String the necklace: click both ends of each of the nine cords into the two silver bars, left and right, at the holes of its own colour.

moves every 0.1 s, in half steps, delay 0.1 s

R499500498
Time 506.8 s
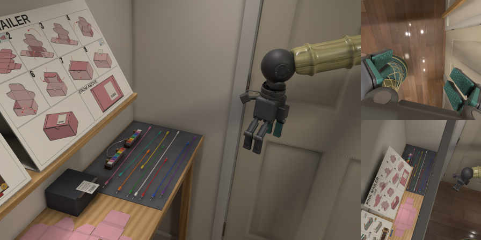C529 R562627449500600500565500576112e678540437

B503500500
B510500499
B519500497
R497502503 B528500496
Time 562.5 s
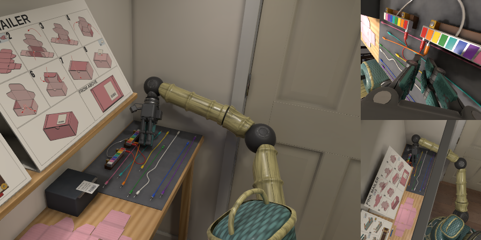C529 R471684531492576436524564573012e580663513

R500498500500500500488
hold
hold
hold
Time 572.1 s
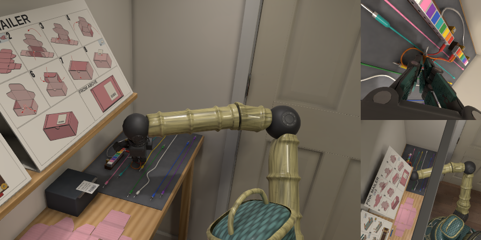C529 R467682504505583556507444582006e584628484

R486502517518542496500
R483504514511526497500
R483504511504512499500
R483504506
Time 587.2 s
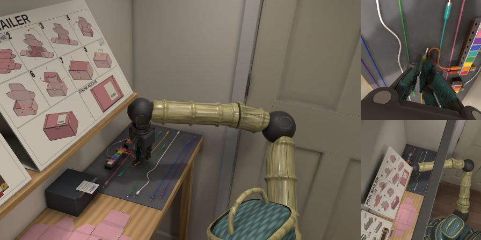C529 R471682503501596529429480568007e589638495

R497494497523560517500
R493496496524562512500e471458458
R490496496524562510500e457456455
R486500497526560505500e442456451
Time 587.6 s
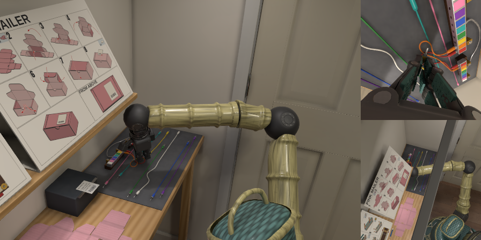C529 R470681503508590544470460587007e584629486

R483500497528560503500e429458447
R477502500528560500500e415462447
R475504503527558498500e408470449
R475506503521544498500
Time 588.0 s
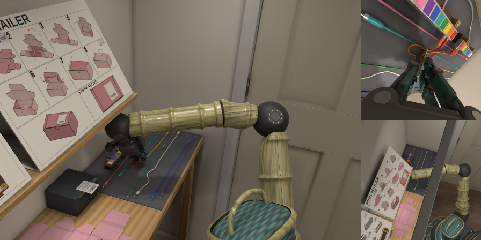C529 R467681503526581553505444583007e571623477

R476506504513528498500e437486461
R479504507506514497500e457486464
R482504504e473488473
R486502506e484494487
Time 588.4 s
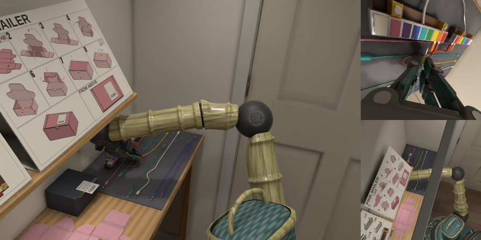C529 R461682504541574553523436573007e556619467

R487500504
R489500503
R489500503
hold
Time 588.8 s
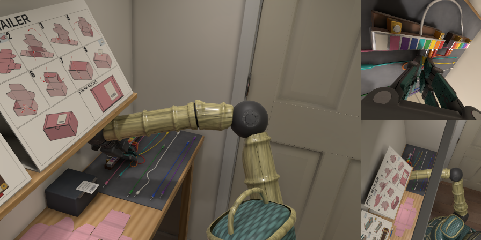C529 R459683505541574553523436573007e553619467

hold
hold
R494500500
R490500502
R493500501
